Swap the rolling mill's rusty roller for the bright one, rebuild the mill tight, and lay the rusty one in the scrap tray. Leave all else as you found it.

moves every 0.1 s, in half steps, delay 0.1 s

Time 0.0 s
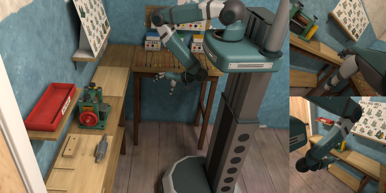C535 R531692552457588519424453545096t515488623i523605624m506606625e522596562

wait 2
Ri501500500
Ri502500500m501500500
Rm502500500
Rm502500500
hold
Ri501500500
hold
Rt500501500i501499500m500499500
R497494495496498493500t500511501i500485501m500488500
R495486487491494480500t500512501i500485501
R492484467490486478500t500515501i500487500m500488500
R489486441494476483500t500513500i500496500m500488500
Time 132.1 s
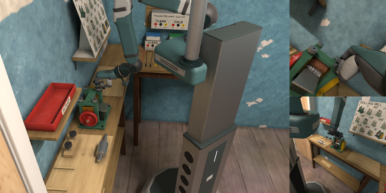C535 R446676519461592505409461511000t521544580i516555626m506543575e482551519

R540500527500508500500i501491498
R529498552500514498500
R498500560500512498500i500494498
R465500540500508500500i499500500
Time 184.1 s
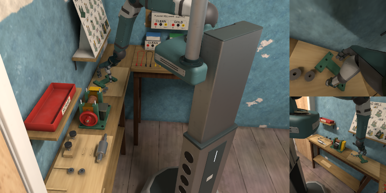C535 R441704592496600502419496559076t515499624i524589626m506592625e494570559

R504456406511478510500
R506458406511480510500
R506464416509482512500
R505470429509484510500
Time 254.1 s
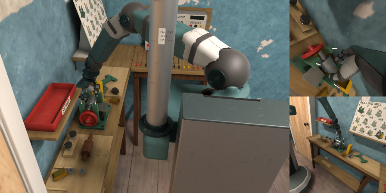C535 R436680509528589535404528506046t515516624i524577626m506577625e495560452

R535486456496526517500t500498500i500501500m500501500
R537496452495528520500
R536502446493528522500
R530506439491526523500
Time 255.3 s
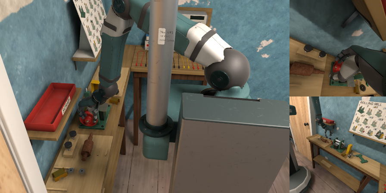C535 R441683467500600507412497547045t515517624i523577625m506577625e490547439

R465532416482506511500
R464536412480508511500
R465538410478510512500
R465540410478510510500
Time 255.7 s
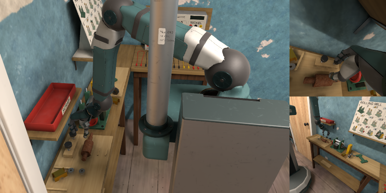C535 R434690449492600494415496552045t515517624i523577625m506577625e483553431

R466542414478510510500
R469542415477512508500
R470540421477512508500
R475536432479512507500
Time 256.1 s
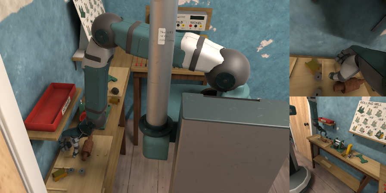C535 R426699429484596478420500560045t515517624i523577625m506577625e477563421

R482526451484508504500
R490514469490504502500
R497506486
R499502496
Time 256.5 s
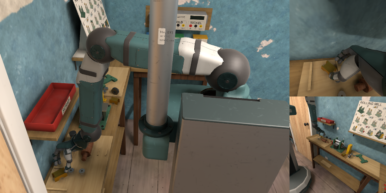C535 R421705418479593468424505565045t515517624i523577625m506577625e474570415

R500500500500500500500
hold
R500498500
hold
R500502500
R502516501
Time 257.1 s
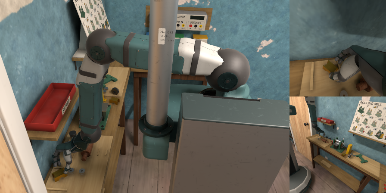C535 R421705417479592468424505565045t515517624i523577625m506577625e474570414

R504528501
R504528501
R500520502
hold
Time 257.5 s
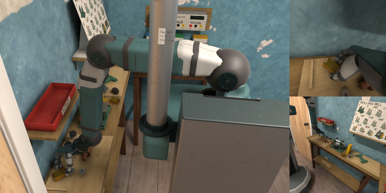C535 R422710417479592468424505565045t515517624i523577625m506577625e474574414

Rm500501501
Rm500502501
hold
hold
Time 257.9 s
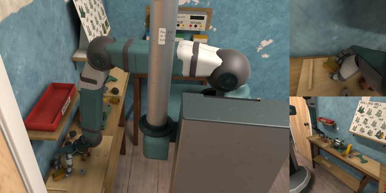C535 R421710418479592468424505565044t515517624i523577625m507575624e474575415

R502490500m500503502
R502478500m499503502
R501474498
R501476498m500499499
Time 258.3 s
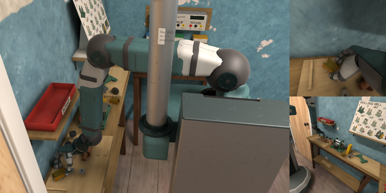C535 R422708418479592468424505565045t515517624i523577625m507578626e474573415

R500486500
R500496500
hold
hold
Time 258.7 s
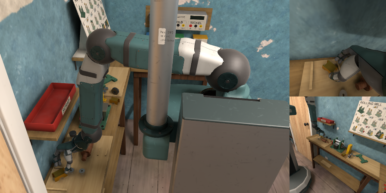C535 R422705418479592468424505565045t515517624i523577625m507577625e474570415

R500514500
R500528500
R500530500
R500520500
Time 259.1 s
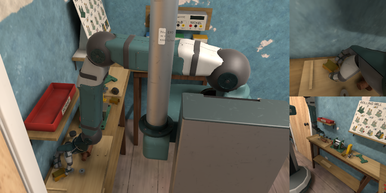C535 R422708418479592468424505565045t515517624i523577625m507577625e474573415

R502510500
hold
Rm499501501
hold
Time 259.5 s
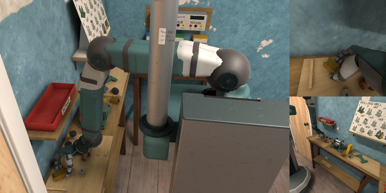C535 R422710418479592468424505565044t515517624i523577625m507576625e474575415

hold
Rt500505500i500495500m499496501
hold
Ri500495500m499496500
Rt500504500i500495500m500495500
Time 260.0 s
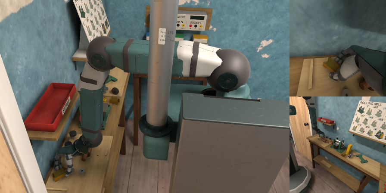C535 R422710418479592468424505565038t515520624i523573625m507573625e474576415

Ri500495500m500495500
Rt500503500i500495500
Rt500504500i501500500m500495500
Rt500499500i500501500m500495500
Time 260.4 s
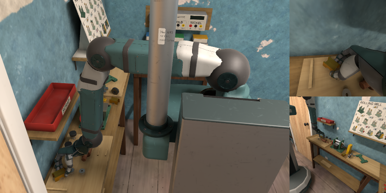C535 R422711418479592468424505565030t515523624i524569626m507568625e474576415

Rt499500500i500498500m500499500
Rt500510498i499492498m500496498
Rt501521494i499488497m499492496
Rt502527491i498486496m499489495
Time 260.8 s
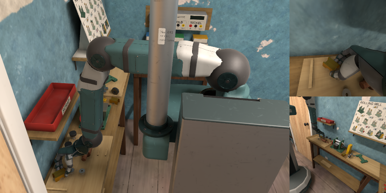C535 R422711418479592468424505565028t515524624i524568625m507566625e474576415

Rt503526492
Ri498486496m499488495
hold
hold
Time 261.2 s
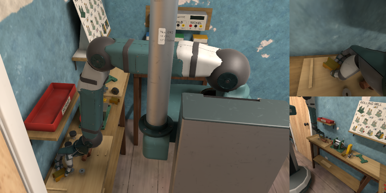C535 R422711418479592468424505565026t514525624i523567625m506565625e474576415

R501474506500502500500
R508450517500504502500
R523444544499512504500
R538448569500520506500
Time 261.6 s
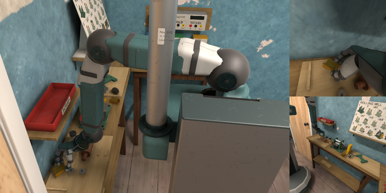C535 R423704420477592469426504567026t514525624i523567625m506565625e474570416

R543448584500522506500
R544450588500524506500
R541450589500524506500
R537450590500524506500
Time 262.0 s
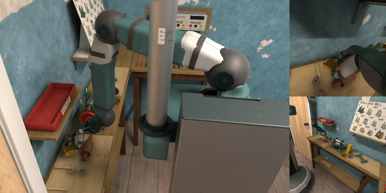C535 R432693439468591473438501579026t514525624i523567625m506565625e479560427

R529450594499524504500
R524450595497524503500
R514452591496522501500
R509456584498518499500
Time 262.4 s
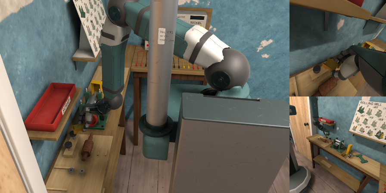C535 R438682459460589478454501589026t514525624i523567625m506565625e487551437

R505460577498516499500
R501466572496514499500
R500466582496516499500
R503464594496518499500
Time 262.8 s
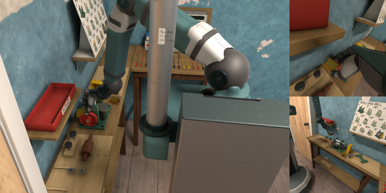C535 R438674476459589480465504594026t514525624i523567625m506565625e494544443

R505470604496518501500
R508478607499520502500
R512488608499520504500
R514498606501518506500
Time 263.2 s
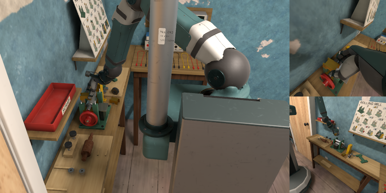C535 R439668499456588485479507598026t514525624i523567625m506565625e500543450

R513502602503518505500
R514508591501516506500
R512518565503510505500t505526492m500489496
R507528535503506503500
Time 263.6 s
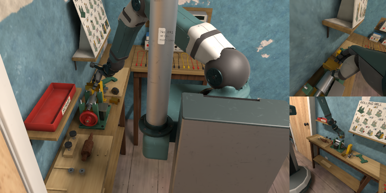C535 R441670520451586491491505599026t514525624i523567625m506565625e504550458

R503528514
R503522503
R504512501
R502502501
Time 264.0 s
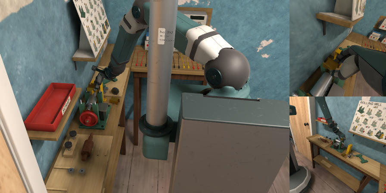C535 R442676523450586492493504600026t515525624i523567625m506565625e504557461

hold
hold
R500504498502498500500
R500510498501496498500
R500510498
